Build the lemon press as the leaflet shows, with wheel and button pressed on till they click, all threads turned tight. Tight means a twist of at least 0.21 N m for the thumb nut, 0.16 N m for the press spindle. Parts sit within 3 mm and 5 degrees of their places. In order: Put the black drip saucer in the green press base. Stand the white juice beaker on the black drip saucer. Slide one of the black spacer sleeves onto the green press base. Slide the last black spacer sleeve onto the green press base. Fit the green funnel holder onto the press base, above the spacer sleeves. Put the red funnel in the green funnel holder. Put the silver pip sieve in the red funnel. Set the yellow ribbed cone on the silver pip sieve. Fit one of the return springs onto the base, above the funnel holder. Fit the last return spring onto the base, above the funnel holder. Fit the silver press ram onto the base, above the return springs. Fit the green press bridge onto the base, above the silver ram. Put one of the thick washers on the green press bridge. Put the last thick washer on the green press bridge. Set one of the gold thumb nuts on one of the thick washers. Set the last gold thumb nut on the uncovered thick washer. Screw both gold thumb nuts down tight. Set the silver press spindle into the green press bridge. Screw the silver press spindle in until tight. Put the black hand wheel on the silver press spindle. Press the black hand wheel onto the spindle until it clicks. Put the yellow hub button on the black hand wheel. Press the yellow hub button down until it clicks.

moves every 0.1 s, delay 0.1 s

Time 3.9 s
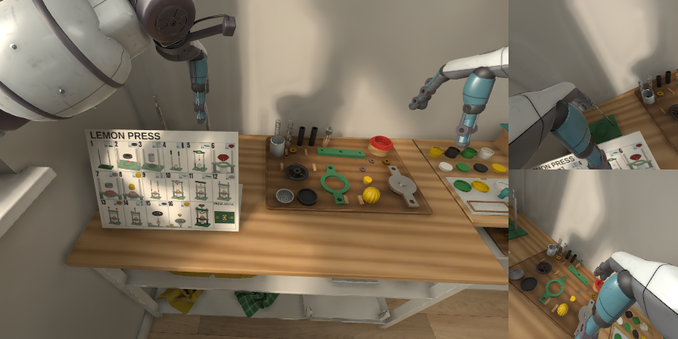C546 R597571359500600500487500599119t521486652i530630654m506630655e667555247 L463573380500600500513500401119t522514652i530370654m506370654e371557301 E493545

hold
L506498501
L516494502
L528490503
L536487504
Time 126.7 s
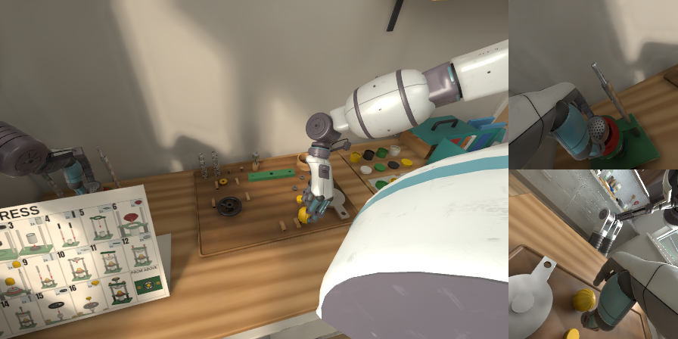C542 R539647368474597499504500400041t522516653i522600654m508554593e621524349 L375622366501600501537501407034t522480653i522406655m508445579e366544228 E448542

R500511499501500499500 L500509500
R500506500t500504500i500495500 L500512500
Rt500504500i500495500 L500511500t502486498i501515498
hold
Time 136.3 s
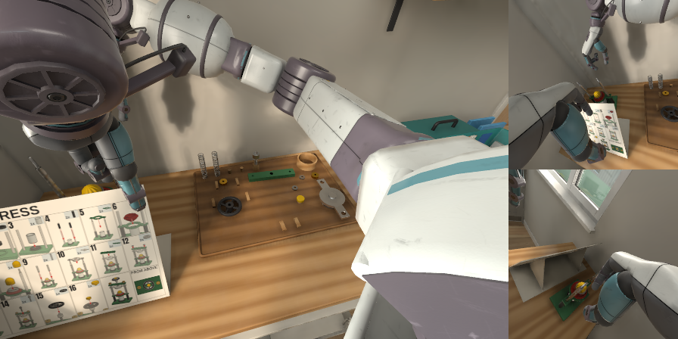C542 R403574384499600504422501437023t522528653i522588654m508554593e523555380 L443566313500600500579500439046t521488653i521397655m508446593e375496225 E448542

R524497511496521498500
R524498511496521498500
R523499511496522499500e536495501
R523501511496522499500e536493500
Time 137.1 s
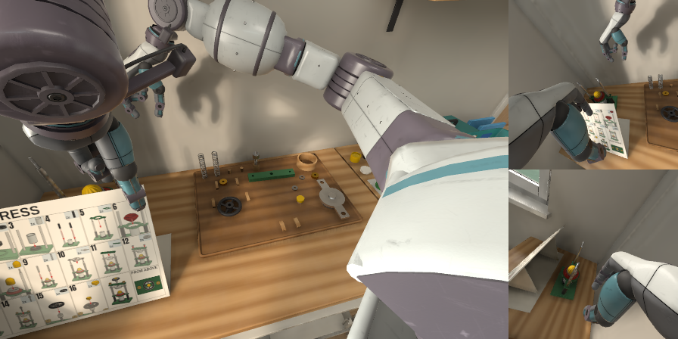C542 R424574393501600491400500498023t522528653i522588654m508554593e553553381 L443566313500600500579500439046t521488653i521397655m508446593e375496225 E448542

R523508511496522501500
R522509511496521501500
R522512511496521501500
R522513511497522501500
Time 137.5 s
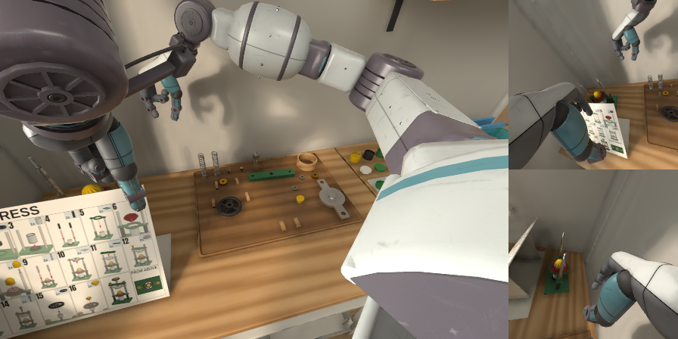C542 R434578398496599485405500530023t522528653i522588654m508554593e568552379 L443566313500600500579500439046t521488653i521397655m508446593e375496225 E448542

R521515511497522502500
R520516511497521502500
R520518512497521502500
R520519512497522503500
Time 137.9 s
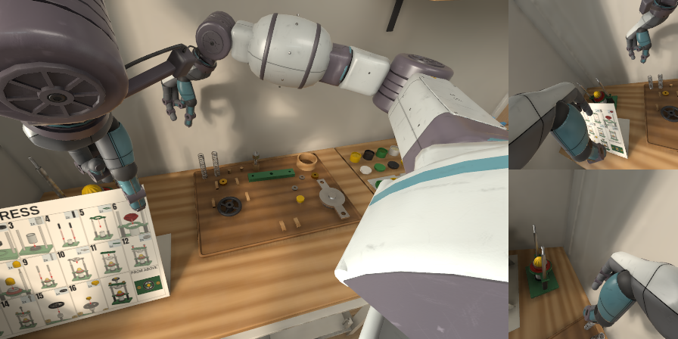C542 R442585403488598483420500560023t522528653i522588654m508554593e580551375 L443566313500600500579500439046t521488653i521397655m508446593e375496225 E448542

R519521512497522503500
R518521512497521503500
R517524513498521503500
R516526513499522503500
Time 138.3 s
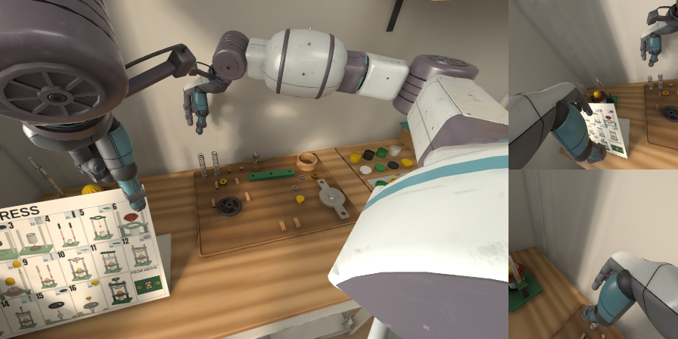C542 R450594409477596484443500582023t522528653i522588654m508554593e590550371 L443566313500600500579500439046t521488653i521397655m508446593e375496225 E448542

R515529514499522503500
R515531514499522503500
R513533515499521504500
R510531514499518503500e501501500
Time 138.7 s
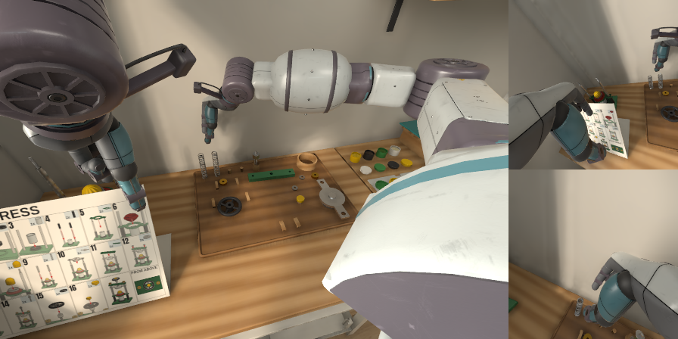C542 R456606415468594492473500596023t522528653i522588654m508554593e594551369 L443566313500600500579500439046t521488653i521397655m508446593e375496225 E448542

R506520508500511502500e497502501
Re500501500
R500501500
hold
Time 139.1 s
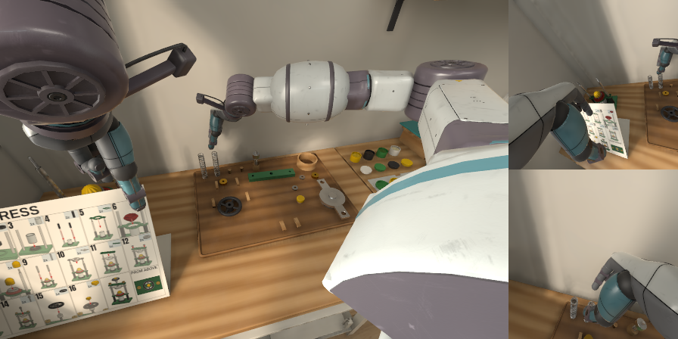C542 R458613418464593496486499599023t522528653i522588654m508554593e594552369 L443566313500600500579500439046t521488653i521397655m508446593e375496225 E448542

R500502500
R502511504500505500500 L500500500
R504521508500509501500 L500500499499500500500
R503523507500508501500
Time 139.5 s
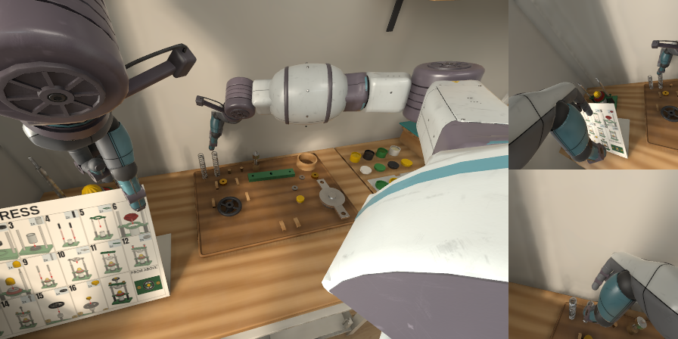C542 R459616420464593497491499600023t522528653i522588654m508554593e594552369 L443566313500600500579500439046t521488653i521397655m508446593e375496225 E448542

R502518504500505501500
R501510500
hold
hold
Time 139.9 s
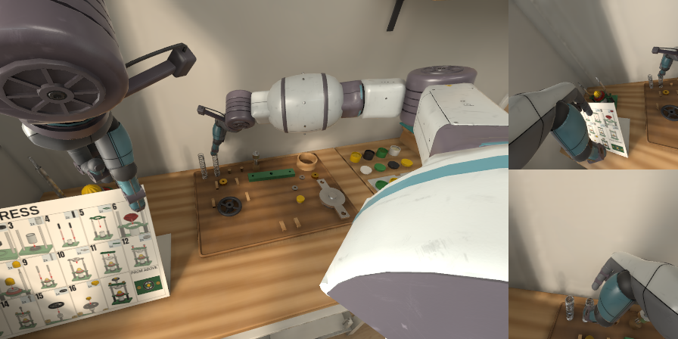C542 R460623421463593500497499600023t522528653i522588654m508554593e593555369 L443566312500600499579500439046t521488653i521397655m508446593e375496225 E448542

hold
hold
R499508500
R499517500
R500524500
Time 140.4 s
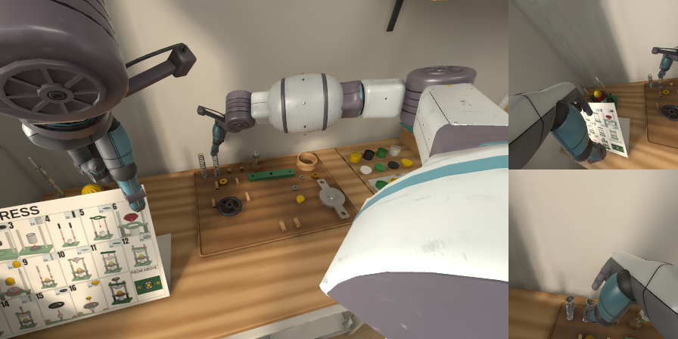C542 R460624421463593500497499600023t522528653i522588654m508554593e592555370 L443566312500600499579500439046t521488653i521397655m508446593e375496225 E448542

R500527501
R500530500
R500531500
R500526500
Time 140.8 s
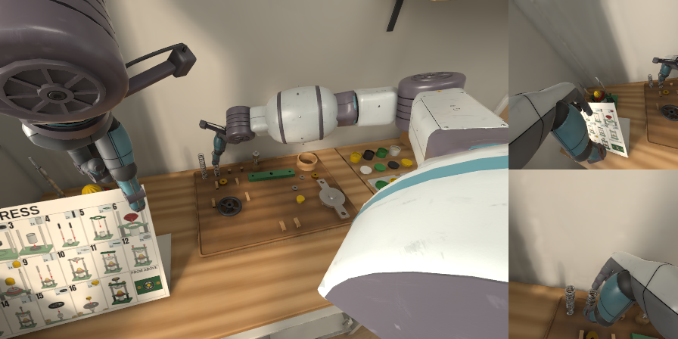C542 R459635421463593500497499600023t522528653i522588654m508554593e590559370 L443566312500600499579500439046t521488653i521397655m508446593e375496225 E448542

R500521500t500501500i500499500e494504502
R500515499t500505500i500496500
R500510499t500508500i501492500
R500506500t500510500i501490500
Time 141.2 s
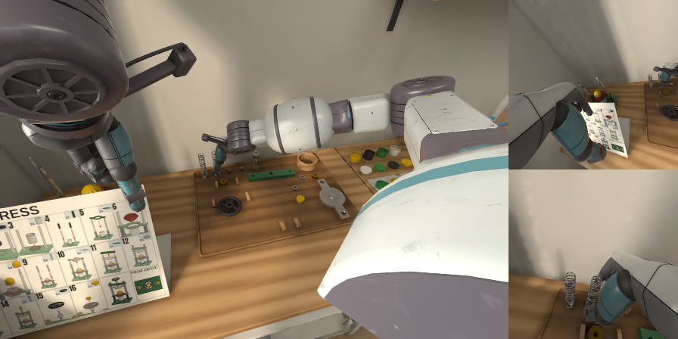C542 R459645421463593500497499600021t522529653i522587655m508554593e588561371 L443566312500600499579500439046t521488653i521397655m508446593e375496225 E448542

Rt500510500i501489500
Rt500501500i500498500
Rt500506498i501494498m500500498
Rt501513496i502487496m500499496
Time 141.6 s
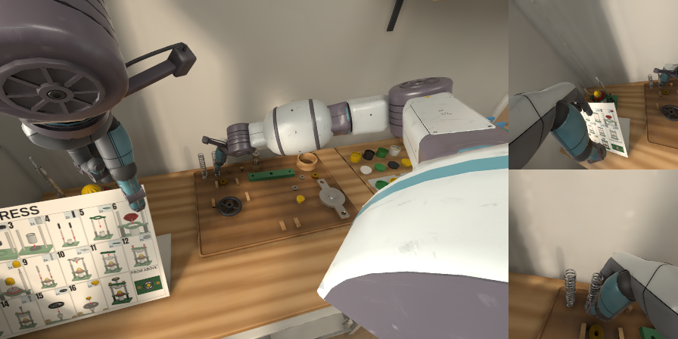C542 R459646421463593500497499600008t522538653i523577655m508554593e588562371 L443566312500600499579500439046t521488653i521397655m508446593e375496225 E448542

Rt502517495i503484495
Rm500500496
Rt502517495i502484495m500500496
Rm500500496
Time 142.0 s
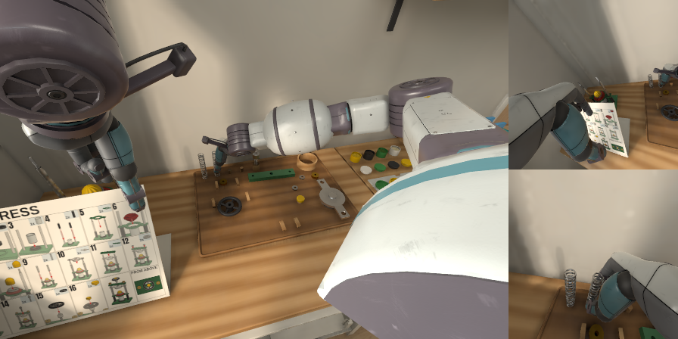C542 R459646421463593500497499600005t521540652i524576654m508554588e588562371 L443566312500600499579500439046t521488653i521397655m508446593e375496225 E448542

Rm500500496
R500499500
R500492500t503517495m500500496
R500484500
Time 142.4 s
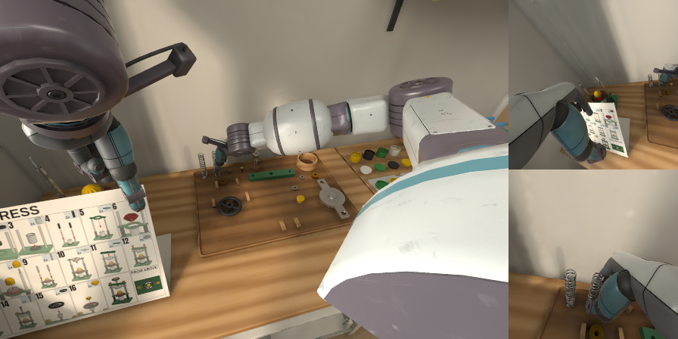C542 R459646421463593500497499600005t521540652i524575654m509554583e588562371 L443566312500600499579500439046t521488653i521397655m508446593e375496225 E448542

R500475498500499500500m500501497
R501468494
R500460484500497500500
R497455474500495500500m500501499
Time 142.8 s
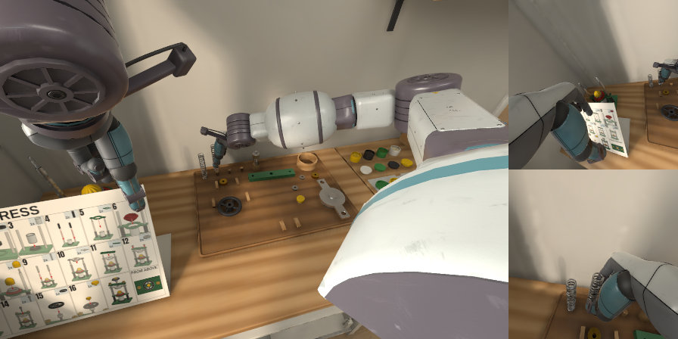C542 R459636420463593500497499600005t521540652i524576654m509555580e591558370 L443566312500600499579500439046t521488653i521397655m508446593e375496225 E448542

R493453467500494499500
R488451463499493499500
R482451464499493500500
R476452466499492500500
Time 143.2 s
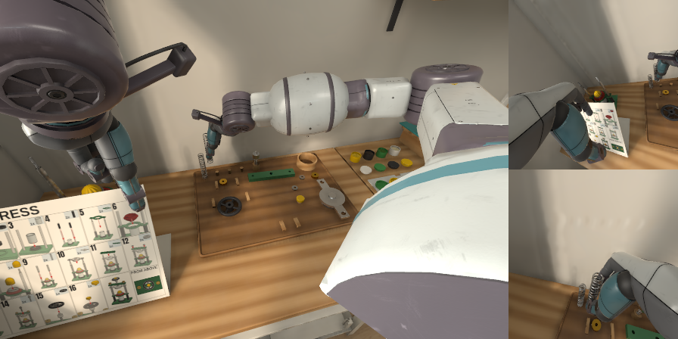C542 R456616406463593497488499599006t521540652i524576654m509556579e594553369 L443566312500600499579500439046t521488653i521397655m508446593e375496225 E448542

R470454468499491500500e479497510
R465455471499490500500e473500512
R459457473499490500500e463505514
R455460476499490500500e456505515
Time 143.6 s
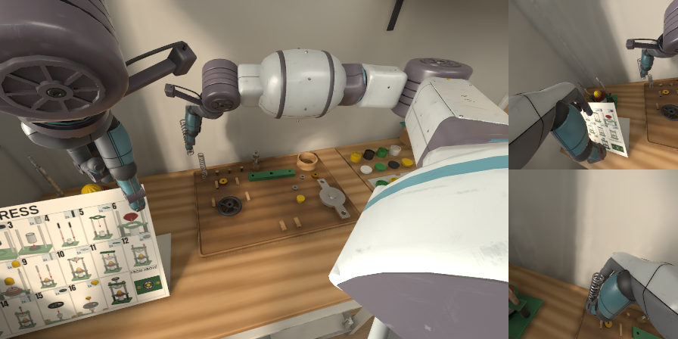C542 R445595392464593492476499597006t521540652i524576654m509556579e587552372 L443565312500600499579500439046t521488653i521397655m508446593e375496225 E448542

R452464478500490500500e451503516
R450465480500490500500e446502514
R448468482500490500500e445501512
R446469483500490501500e443498509
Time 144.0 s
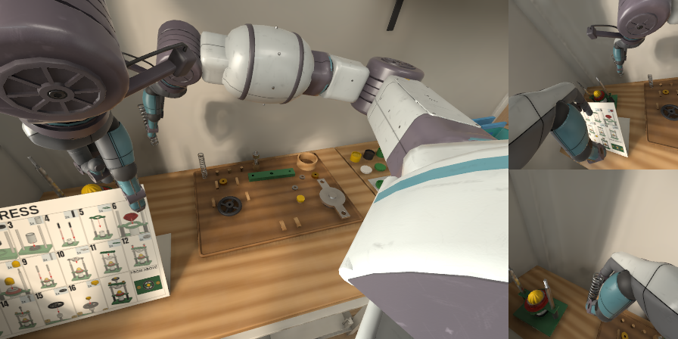C542 R424579382466593486462500592006t521540652i524576654m509556579e566554379 L443566312500600499579499439046t521488653i521397655m508446593e375496225 E448542

R444476482499490500500e439499506
R442475483500491500500e439496503
R442480483500492501500e441496500
R441483484500492501500e442496497
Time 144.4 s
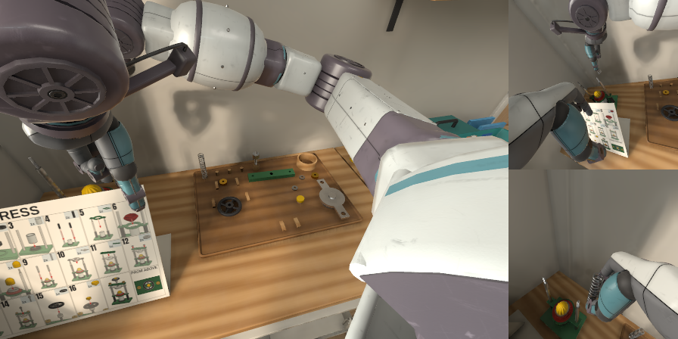C542 R400568374469593480448501586006t521540652i524576654m509556579e539553382 L443566312499600499579500439046t521488653i521397655m508446593e375496225 E448542

R440487484500492501500e440496493
R440492483500493501500e442496490
R445501483501494501500 L500500500
R454510485501496501500t504517495
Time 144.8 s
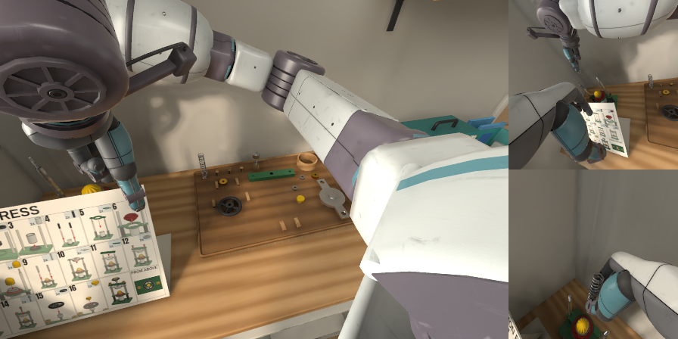C542 R374561366472593476438502579006t521540652i524576654m509556579e513551379 L443565312500600499579500439046t522488653i521397655m508446593e375496225 E448542

R468518490500497501500
R481523494500498501500
R492522499
R498517500
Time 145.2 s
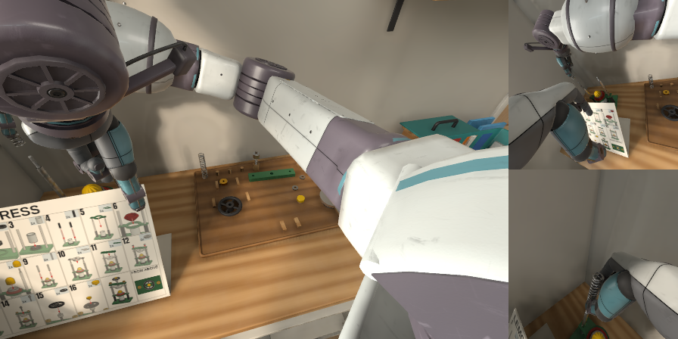C542 R359568361474593475434502575006t522540653i524576654m509556579e500554375 L443565312500600499579500439046t521488653i521397655m508446593e375496225 E448542

R501509500500500501500e504502501
R501504500
hold
hold
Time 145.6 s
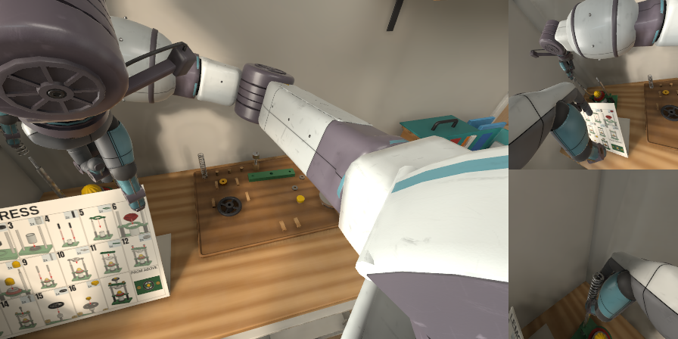C542 R358573361473593475434501575006t522540653i524576654m509556579e500556375 L443565312500600499579500439046t521488653i521397655m508446593e375496225 E448542

hold
R500501501501500499500
R500501502502500499500
R500501501
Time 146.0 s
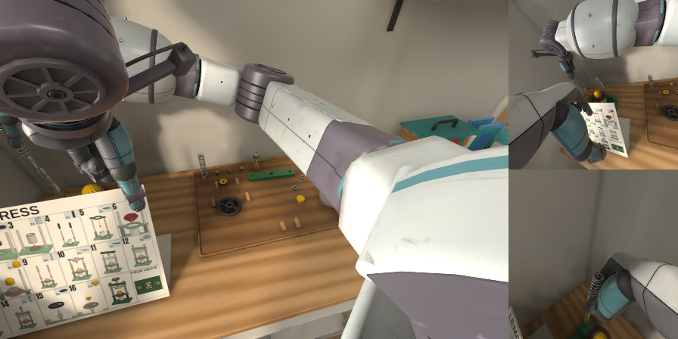C542 R358573361474593476434501575006t522540653i524576654m509556579e500556375 L443566312500600499579500439046t521488653i521397655m508446593e375496225 E448542

hold
R500505500
R500511500500500499500
R500516500
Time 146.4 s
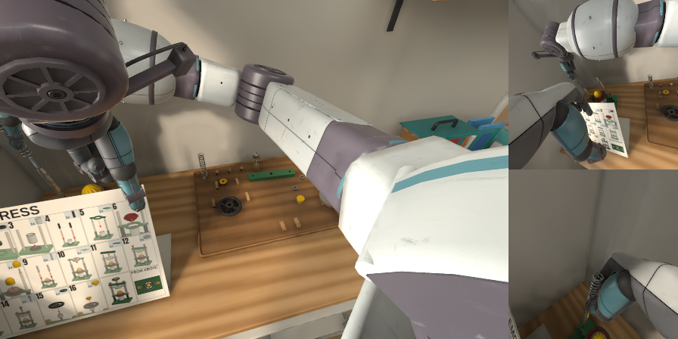C542 R358575362474594476434500575006t522540653i524576654m509556579e500556375 L443566312500600499579500439046t521488653i521397655m508446593e375496225 E448542

R500516500500500500500
R500517500
R501517500
R501515500
